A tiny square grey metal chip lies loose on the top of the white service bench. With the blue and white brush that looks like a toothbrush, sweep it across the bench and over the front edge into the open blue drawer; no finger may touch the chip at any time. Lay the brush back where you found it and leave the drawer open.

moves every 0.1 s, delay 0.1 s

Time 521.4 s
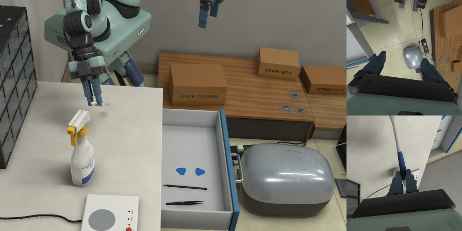C539 R464705513525583451596472503014e440615603 L555695631500600500545500589094e522621697

R465528529521502505500
R467529527521503505500
R469529524521504505500
R472530522521505505500e507514477
R473531519520506506500e510518474
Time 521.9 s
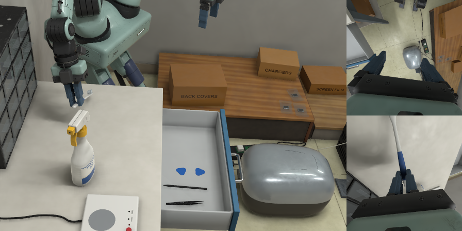C539 R448718526517596480598481491014e440617599 L555695631500600500545500589094e522621697

R476531516519507506500e511520472
R479529513517507506500
R483525510515507505500
R488521507513506504500
R491516505510505503500
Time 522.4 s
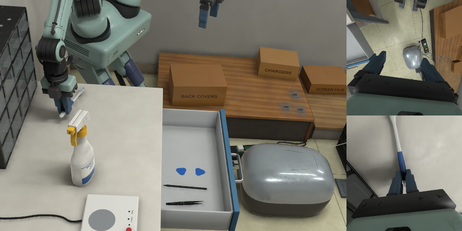C539 R438731533508599508597494477014e444626586 L555694631500600500545500589094e522621697

R495511503506503502500
R497507502503502501500
hold
hold
R500500499500500500500
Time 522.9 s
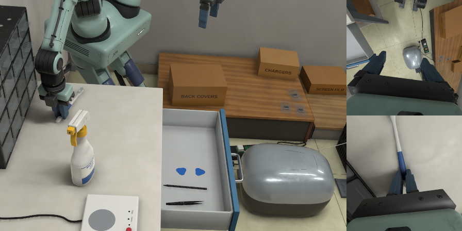C539 R435736534505598517596500471014e445632581 L555695631500600500545500589094e522621697

hold
hold
R500500501500500500528
hold
hold
